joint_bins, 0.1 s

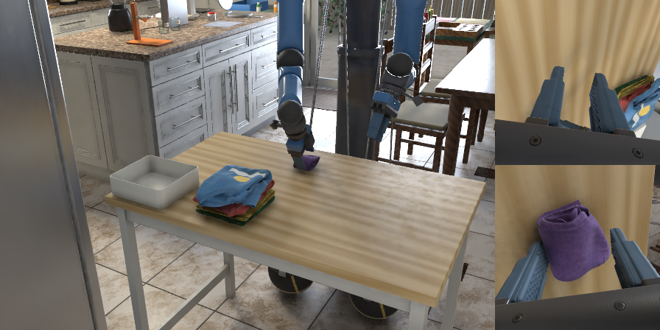R joints -24 27 56 14 -110 -63, 429 -9 822, -51 2 -86, -86 3 51, 68. L joints 8 -13 127 12 -84 -111, 449 221 941, 51 -14 -85, 82 -22 53, 30. Torso joints 734. Base. Camera 1888 572 1505, -80 -44 -41, -47 88 -3

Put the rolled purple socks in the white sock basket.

126 120 144 124 131 130 234 128 128 128 128 128 128 82 128 128 128 128
